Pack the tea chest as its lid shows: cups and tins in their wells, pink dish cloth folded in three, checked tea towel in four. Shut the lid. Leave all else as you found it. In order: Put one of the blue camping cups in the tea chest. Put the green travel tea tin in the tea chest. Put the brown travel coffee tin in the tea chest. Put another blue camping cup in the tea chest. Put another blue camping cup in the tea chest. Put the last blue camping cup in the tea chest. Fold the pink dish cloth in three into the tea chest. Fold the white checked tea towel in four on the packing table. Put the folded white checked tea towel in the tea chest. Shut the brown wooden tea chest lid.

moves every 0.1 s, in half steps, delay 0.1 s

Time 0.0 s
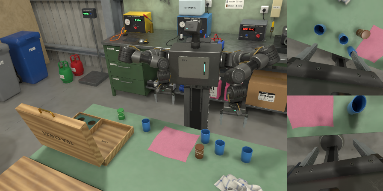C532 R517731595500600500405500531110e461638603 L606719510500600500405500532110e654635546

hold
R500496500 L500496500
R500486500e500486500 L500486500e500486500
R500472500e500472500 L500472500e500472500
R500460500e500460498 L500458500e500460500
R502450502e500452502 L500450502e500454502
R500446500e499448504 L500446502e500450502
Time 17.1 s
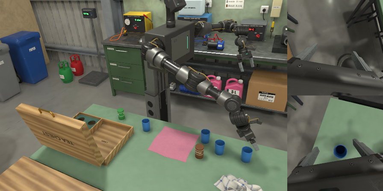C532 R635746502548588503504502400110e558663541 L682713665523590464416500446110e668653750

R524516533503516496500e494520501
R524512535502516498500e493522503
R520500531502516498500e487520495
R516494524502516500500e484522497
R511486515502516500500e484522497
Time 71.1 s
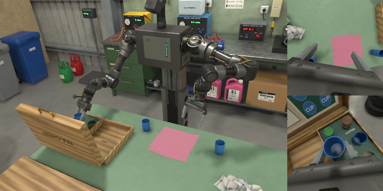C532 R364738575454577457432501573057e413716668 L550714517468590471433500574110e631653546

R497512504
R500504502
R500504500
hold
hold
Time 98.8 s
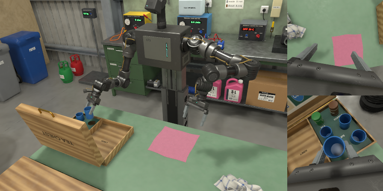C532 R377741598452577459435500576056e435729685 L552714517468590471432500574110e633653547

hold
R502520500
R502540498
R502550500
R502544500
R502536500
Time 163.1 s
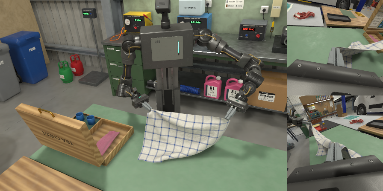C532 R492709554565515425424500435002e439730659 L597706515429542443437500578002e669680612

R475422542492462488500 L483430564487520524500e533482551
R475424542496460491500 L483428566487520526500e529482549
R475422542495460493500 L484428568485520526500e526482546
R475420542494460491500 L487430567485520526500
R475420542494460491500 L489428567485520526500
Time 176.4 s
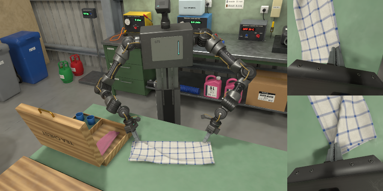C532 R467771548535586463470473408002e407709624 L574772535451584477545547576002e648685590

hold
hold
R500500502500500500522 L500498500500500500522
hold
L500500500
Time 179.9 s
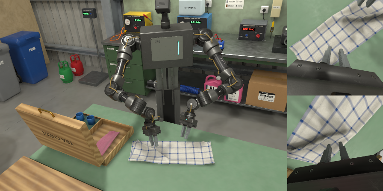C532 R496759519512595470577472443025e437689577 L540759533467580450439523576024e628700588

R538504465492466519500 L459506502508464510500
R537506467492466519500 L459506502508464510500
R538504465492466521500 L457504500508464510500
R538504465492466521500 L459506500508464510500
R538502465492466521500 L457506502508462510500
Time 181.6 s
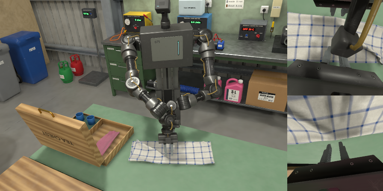C532 R516762501500592461600500501025e471678567 L519761534486583446403500525024e597713592

hold
hold
L500498500
hold
hold
R500514500500500500532 L500514498500500500532
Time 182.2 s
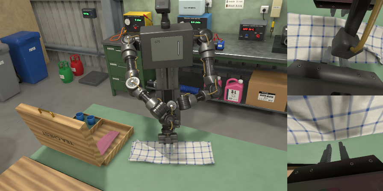C532 R515762501500592461600500501025e471678567 L519761533486583446403500525024e597713592

R498530498 L499530496
R499540496 L500540492
R499536494 L500538492
R501532496 L501532494
R500530498 L500530498e500492492
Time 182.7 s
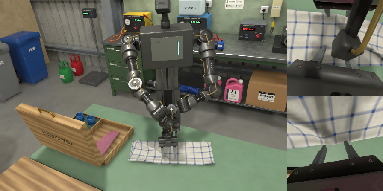C532 R515769500500592462600500501057e476681569 L519769532486583446403500525056e597711590

R502526500 L500526500
R500522500 L500522500
R500514500 L500514500
hold
hold
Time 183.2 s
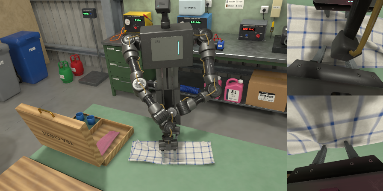C532 R515774500500592461600500501056e480683571 L519773532486583446403500525056e596710589

R498504500500500500500
hold
hold
hold
R498504500500500500490 L502508500500500498490
R498504502500500500490 L502508502502500498490
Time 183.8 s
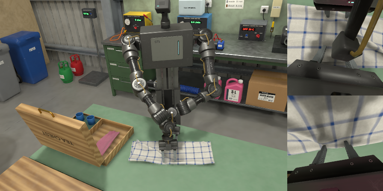C532 R515774500500592461600500501056e479683571 L519773532486583445403500525056e596710589

R500506502502500500490 L502508502502500498490
L502508502502500498490
R500504500502500500490 L502508500500502498490
R498504500500500500490 L502508500500502498490
R498506500500500500490 L502508500500500498490
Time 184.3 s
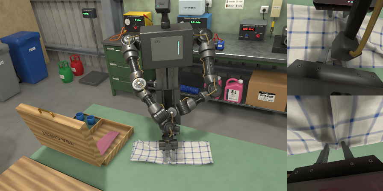C532 R516774501500592461600500501037e479683571 L519773532486583446403500525035e596710589

R498506500500500500490 L502508500502500498490
R498504500500500500490 L502508500502500498490
R498504500500500500490 L504508501502500500490
R498506500500500500491 L502508500500500500491
R498506500502500500491 L502508500500500498492
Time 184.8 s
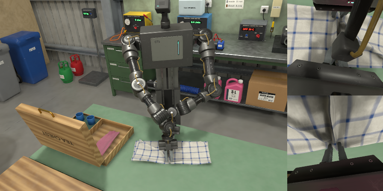C532 R515774501501592461600500501013e478683571 L519773532485583446403499525012e597710589

R498504500502500500494 L502508500502500498495
R498504500500500500494 L502508500502500498495
R498504498500500500495
R498504498500500500495
R498504500500500500495 L502508502
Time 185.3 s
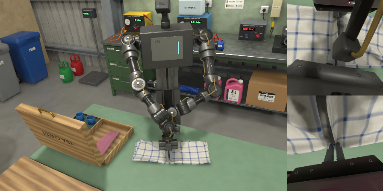C532 R516774501501592461600500501009e478683571 L519773532486583445403500525005e597710589

R498504502 L501508504
R497504504
hold
hold
R498504500502502502490
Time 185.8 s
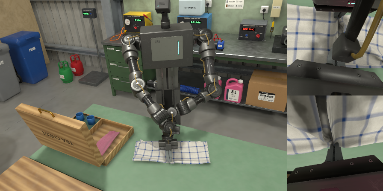C532 R516774501501592461600499501003e477683571 L519773532486583445403500525005e597710589

hold
hold
R498504500500500500500
hold
hold
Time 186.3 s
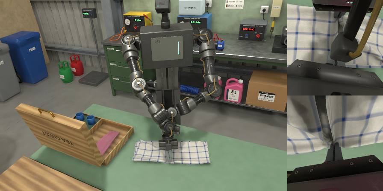C532 R516774501500592461600500501003e478683571 L519773532486583445403500525005e597710589

R498468500498502489500 L502470502493508505500
R498430500494502476500 L502432502484516509500
R494394499492504468500 L502398498477522514500e573464472
R495384503493504466500e380484497 L500388502475526513500e574452466
R497380504493506466500 L502384500475526513500e571450469
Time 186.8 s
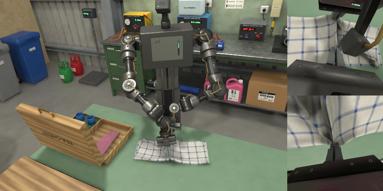C532 R515763501511590458599488499003e461681568 L519762532477576440406498534004e605707587

R495384503491508464500 L504390501479528512500e562454476
R493390503491512464500 L507396497486528507500e553460480
R487400506491514464500 L507400497491530502500e539460479
R485404505491516464500 L507406497495528497500e527454475
R482404507491518462500 L509406498495528497500e523444468
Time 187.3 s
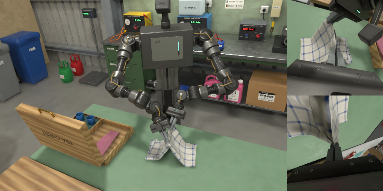C532 R513733502534579449589456492003e434679572 L521733532455564438418498557004e621694579

R484404509491518462500 L511406496496528497500e523434464
R483408513491518464500 L513408496496530497500e523428464
R483418513491520465500 L512418492497530495500
R482428517490524469500 L513428488495530495500
R482444519491528474500 L509442487493530495500
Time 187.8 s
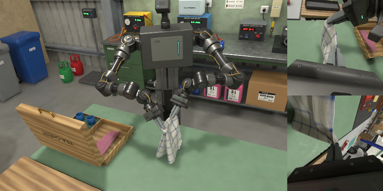C532 R509711505547562437569430483003e420680579 L524711531442563448435503576004e627677571

R484452517490532478500 L509454487493532493500
R484460517492534480500 L509460487493532493500
R484462519491536482500 L511462486493532493500
R482464521491536482500 L511464486491532492500
R481464525491536482500 L509464484492532490500
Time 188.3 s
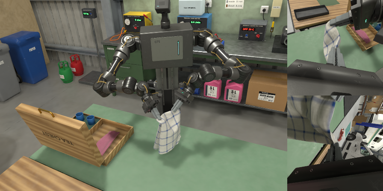C532 R505700509538549422551418473003e418684583 L526700528434564460456511589004e631669569

R481462525492536480500 L509462484492532490500
R481464525490536480500 L509464484493530493500
R482464527489536482500 L511464484493530493490
R480464529491536482500 L511466484493532493500
R482470519494526487500e491408455 L509472487493524493500
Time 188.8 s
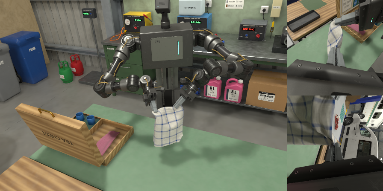C532 R500691516519538409527409467003e417684584 L528691524430567474483519597004e631659567

R490488508497514493500e500460480
R497502504500504498500e500496498
L500500500500500500500
hold
R500500500
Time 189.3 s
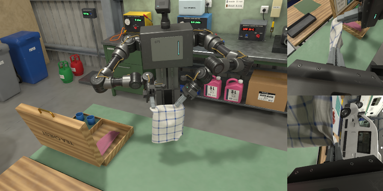C532 R498688518510535407517407467003e416672578 L529687522429568480494523597004e630654565

hold
hold
hold
hold
hold
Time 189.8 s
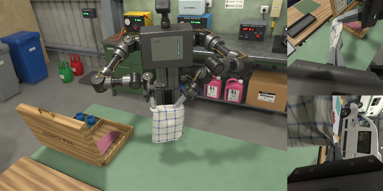C532 R498688518510535407517407467003e416672578 L529688522429568480494523597004e630654565

B500500494
B500500482
B500500467
R494500501 L494500501 B500500454
B500500443
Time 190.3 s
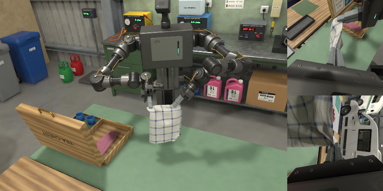C532 R489688520504535406515407466003e409672587 L521688522428568484500523597004e622654557

R493500503 B500500433
L498500502 B500500426
R500498502 B500500422
R500498502 B500500420
L500498502 B500500423
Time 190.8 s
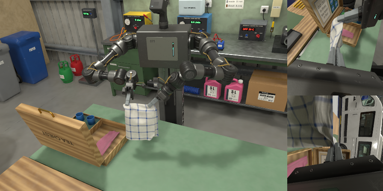C532 R452688535481535408506407463003e391672621 L483688529427568503524523594004e589654537

B500500426
B500500434
B500500444
R504498499 L506500499 B500500456
L507500497 B500500468
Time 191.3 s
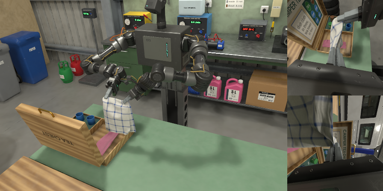C532 R422688557460535415497407463003e384672653 L451688544429568520546523586004e558654527

R505500497 B500500482
hold
R503500496 L505500497
hold
R502498500
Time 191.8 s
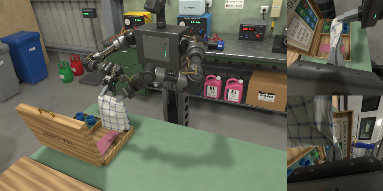C532 R418688561456535417496407463003e383672657 L446688547430568523550523584004e554654526

L500498502
hold
hold
R500500500
hold
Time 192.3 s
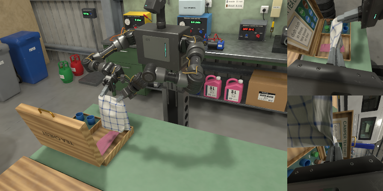C532 R418688561456535417496407463003e384672657 L446688547430568523550523584004e554654526

hold
hold
hold
hold
hold
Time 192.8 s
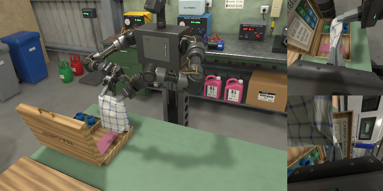C532 R418688561456535417496407463003e384672657 L446688547430568523550523584004e554654526

hold
hold
hold
hold
hold
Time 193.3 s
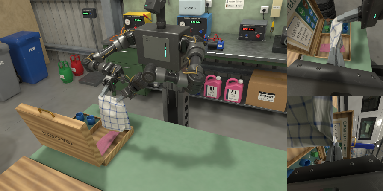C532 R418688561456535417496407463003e384672657 L446688547430568523550523584004e554654526

hold
hold
R471502472506506499500 L467506473485498503500
R436508444513512498500 L433512446472496507500
R410522431517518497500 L412516429464494507500
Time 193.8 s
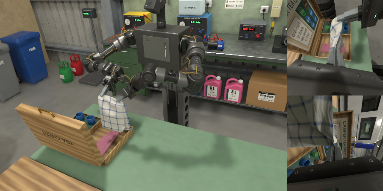C532 R415688558454537420495408460003e392688658 L443688544429568518549528583004e550654527

R404510428515518499500 L409516427462494509500
R409512427516518499500 L409516425461494511500
R414512428516518499500 L413514424461494511500
R414510428516518499500 L415512426459492510500
R412512429517518497500 L411512427459492510500e433496531
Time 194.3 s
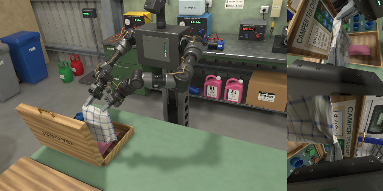C532 R392692539443549434487415449003e402691644 L420692525424565494542556571004e533653532

R412512429517518497500 L410514429459494510500
R418514433516518499500 L414514430461494511500
R439530449516514501500 L437530447466494507500
R467548471515512505500 L463548470475496503500
R487562493516510509500 L487564491482498500500
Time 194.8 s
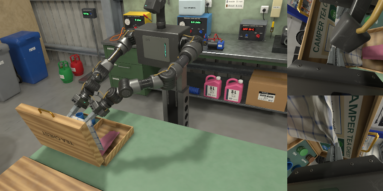C532 R373699524436558450478424440003e408678627 L401698509421554472535578552004e517656542

R501564506515508509500 L501568504486498497500
R513566527514506503500 L515570525495498495500
R524568545511506494500 L524566545505496495500
R531564559511506488500 L531566561513496494500
R535562568509504485500 L535564568518496493500e524536494
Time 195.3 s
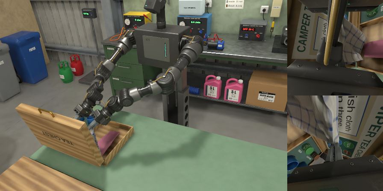C532 R375714528431561460476430433003e411681627 L403714513423555468536580549004e518664543

R535560568509502485500 L536560566516498493500e525530495
R534562566509502487500 L536560566512500492500e523532498
R531558561506500491500 L533558562507504493500e524534501
R531558559 L531556559505508495500e522532500
R531558559503498496500 L531558559505510495500e524530501
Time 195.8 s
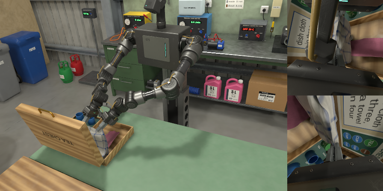C532 R384730546438571466468438429003e410698643 L412730531427563475541571558004e526675543

R531556557503498496500 L531556559505510495500
R531556557505498495500 L531558559503510495500
R531558559505498497500 L531556559503510495500
R529554557503496496500 L529554557503508495500
R528552556503496496500 L528552554504504493500
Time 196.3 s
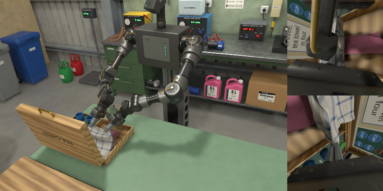C532 R392745560441573467467441426003e409706656 L419745546428567483548567556004e531683544

R525544550503496495500 L525544550504498493500
R524540544501494494500 L524540544502490490500
R520536541501494496500 L522536541502486488500
R522536541501494496500 L520536541503486486500e486518522
R520534541503494496500 L520534541505488487500e484516521
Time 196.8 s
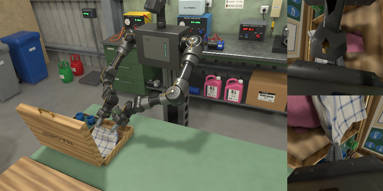C532 R398755572445576465469443424003e408710668 L425755558434573481550562561004e530689549

R521536539503492496500 L522536541503488486500
R521536539501492496500 L522534541502486488500
R523534539501494496500 L521534539502486488500
R513522527 L513522525502490492500
R506508511 L506510511
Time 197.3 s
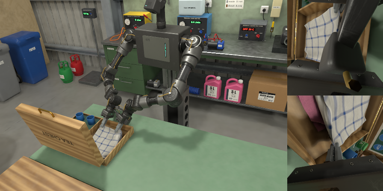C532 R403764582450578463472444422003e407712676 L430764568444579476549555568004e527695555

hold
hold
R500500500
hold
hold
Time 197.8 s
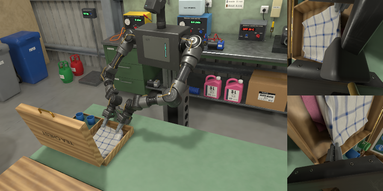C532 R403765583450578463471445422003e407712676 L431765568445580476549554568004e527695555

R498500502
hold
hold
hold
R500500502500500500528 L500500500500500500522
hold
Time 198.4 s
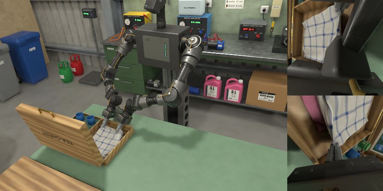C532 R403765583450578463471445422003e407712676 L431765568445580476549555568004e527695555

hold
hold
hold
hold
R504496501 L504494503
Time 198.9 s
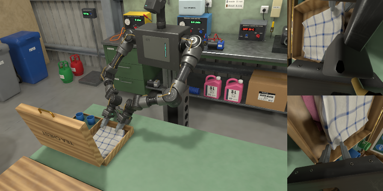C532 R403765583450578463471445422031e407712677 L431765568445580476549555568026e527695555

R509486506 L509486504
R514478511 L515478505
R516474511 L519476508
R514466511 L517466507
R511448506 L511446504
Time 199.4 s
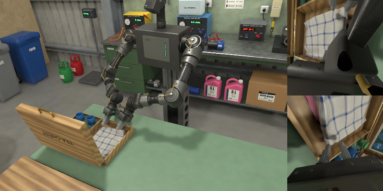C532 R405760585450578463471445422031e407712678 L434760570445580476549555568026e530695554

R501426496498498500500 L511432498502498498500e501484486
R484412476492496500500 L516432493506496499500
R468408457485494501500 L521442486512492500500
R454412442479494502500 L529458479516490499500
R448416433477492502500 L532468474518488500500
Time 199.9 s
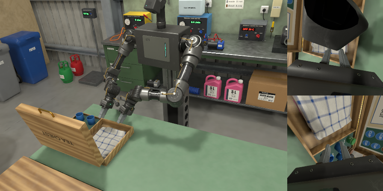C532 R402741580451576456474440425031e412716678 L438745568445581478546551573026e532692551

R447418430475490501500 L532472474518488500500
R449418431475490501500 L531472476518486500500
R448416433475492501500 L531470476518488500500
R448416433475492501500e507488446 L533470476518488502500e526480473
R448418433475492501500e503482445 L534472474518488502500e529468465
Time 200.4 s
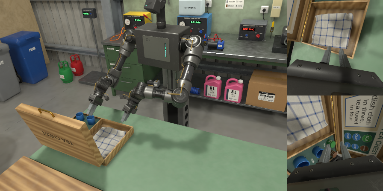C532 R389720563455564438479425437031e417716668 L446738562447584486538538584026e538691546

R449418431475492503500e496476446 L534472474518488500500e528458461
R448418433477492504500e488468449 L531472476518488500500e528454463
R448416435475492501500e482462449 L531470476518486500500e532452462
R447416437475490501500e477456451 L533470476520488500500e536454464
R450416435475490501500 L533470476520488500500e539458469
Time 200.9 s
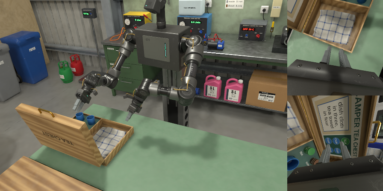C532 R376700545459550423484413453031e415710654 L454730555448585493527524593026e545681537

R448416435475492501500 L533470476518488502500e540470475
R448416433475492501500 L532470474518488502500e539474479
R450418435477492502500 L534472474518488500500e541468478
R450416435477490502500 L532470474518488500500e539462479
R449416437475490501500 L531470476518488500500e542468482
